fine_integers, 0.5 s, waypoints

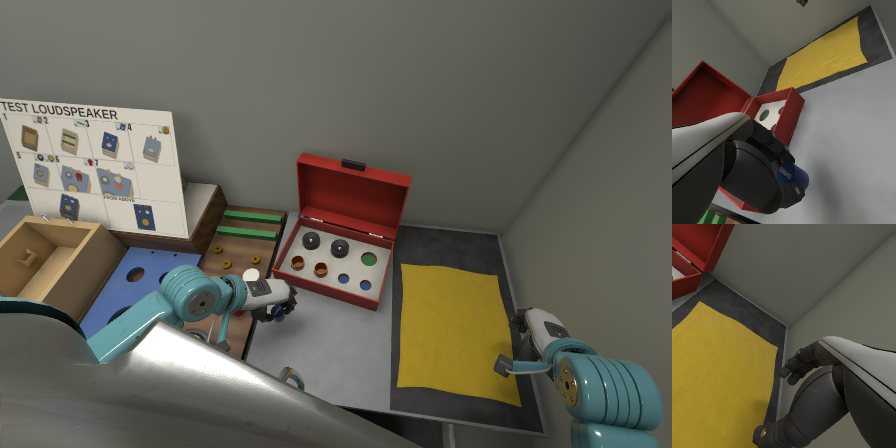R 377 -205 154, 0 0 -100, 100 -4 0, 65, tips 15 7 124, 21 87 126, 4 87 125. L 274 239 98, 0 0 -100, -83 56 0, 22, tips 15 -28 124, 21 -65 125, 4 -64 125. Base. Head 24 53. Camera 104 30 720, 56 24 -79, 40 -92 0
37732,-20461,15390,-22651,-21733,-34,6495,1519,707,12443,2109,8710,12562,413,8694,12513,27387,23902,9820,-14675,27718,2,2154,1514,-2782,12380,2123,-6472,12534,375,-6399,12515,0,0,0,4128,9188

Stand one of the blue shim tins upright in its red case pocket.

37811,-20434,15382,-22587,-21866,-55,6573,1540,712,12439,2104,8704,12565,413,8699,12512,37960,18631,10828,-14557,27788,12,663,1611,-4249,12001,2060,-5513,12269,471,-5885,12425,-21,34,1,4112,9190
